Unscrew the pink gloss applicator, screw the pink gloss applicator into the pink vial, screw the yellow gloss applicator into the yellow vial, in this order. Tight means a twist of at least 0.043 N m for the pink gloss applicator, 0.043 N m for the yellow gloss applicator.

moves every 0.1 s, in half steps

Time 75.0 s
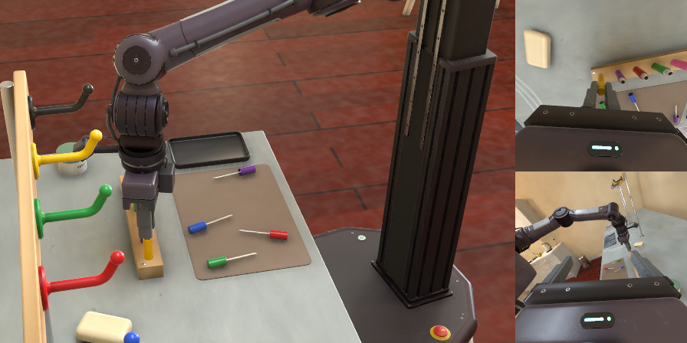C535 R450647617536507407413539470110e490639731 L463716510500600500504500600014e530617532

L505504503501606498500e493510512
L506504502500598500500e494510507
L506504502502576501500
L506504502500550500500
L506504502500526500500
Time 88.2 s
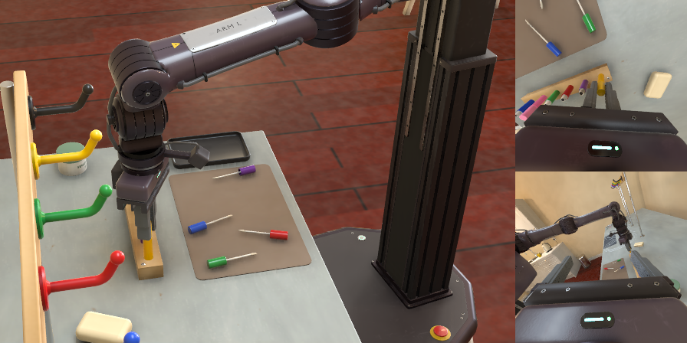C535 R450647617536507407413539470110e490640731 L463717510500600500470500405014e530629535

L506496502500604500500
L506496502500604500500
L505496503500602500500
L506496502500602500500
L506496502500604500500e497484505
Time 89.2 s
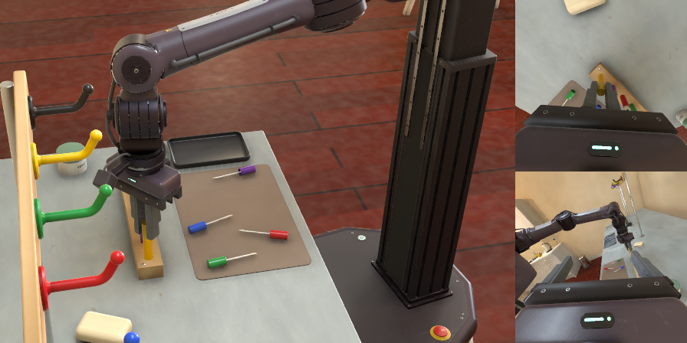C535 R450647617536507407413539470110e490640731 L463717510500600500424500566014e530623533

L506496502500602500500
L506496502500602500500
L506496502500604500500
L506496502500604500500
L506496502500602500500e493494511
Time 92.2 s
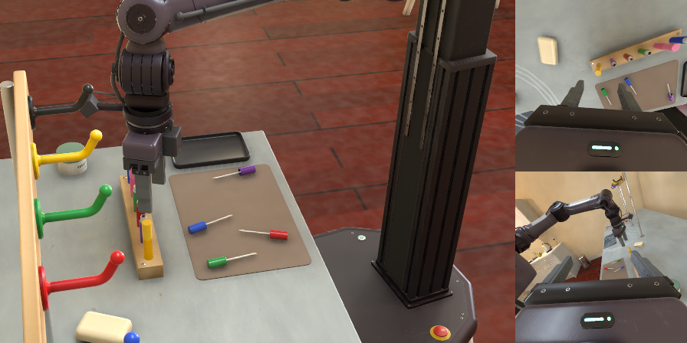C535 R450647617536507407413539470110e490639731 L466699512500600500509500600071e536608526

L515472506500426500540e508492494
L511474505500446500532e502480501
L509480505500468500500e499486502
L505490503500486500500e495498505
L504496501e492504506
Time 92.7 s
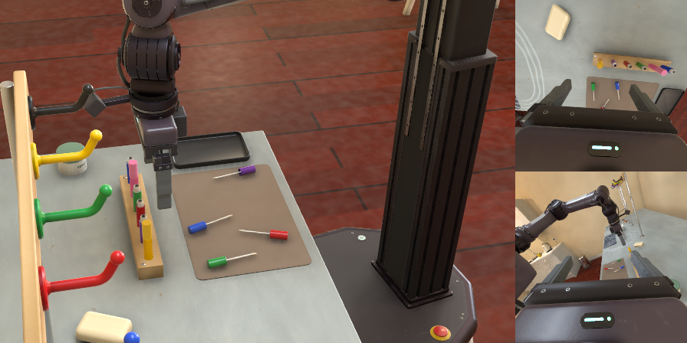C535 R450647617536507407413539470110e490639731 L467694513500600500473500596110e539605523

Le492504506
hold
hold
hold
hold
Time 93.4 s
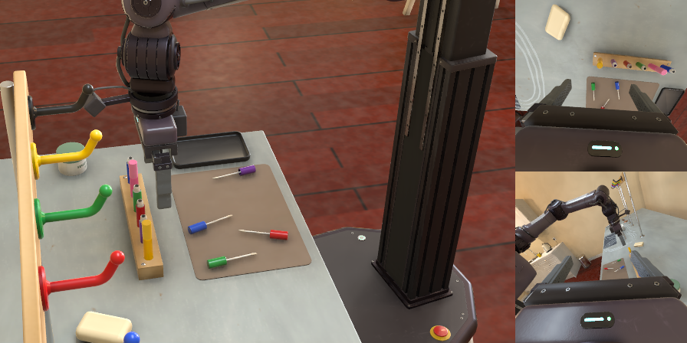C535 R450647617536507407413539470110e490639731 L467694513500600500474500596110e539605523

done
